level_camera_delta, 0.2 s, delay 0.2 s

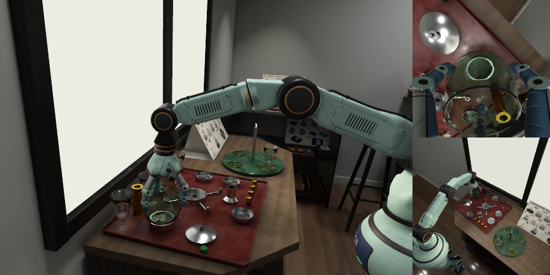R -113 457 800, -5 100 1, -99 -5 13, 115, tips 0 -65 148, 56 32 148, -57 32 148. Base. Camera 562, 1 31 95, 100 -4 0

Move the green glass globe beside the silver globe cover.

R502493499500500500483t500520500i471484499m530484499 B500500500
